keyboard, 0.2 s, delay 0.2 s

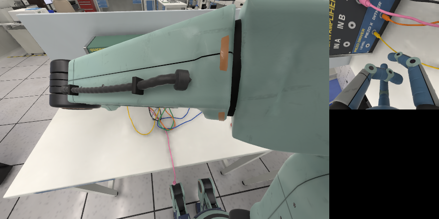R -182 305 328, -11 73 67, 12 68 -72, 27, tips 0 29 108, 15 9 147, -16 9 146. Base. Head -9 49. Camera 1276, 0 75 66, 100 0 0

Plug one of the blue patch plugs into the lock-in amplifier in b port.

> d19 s11 e4 x1
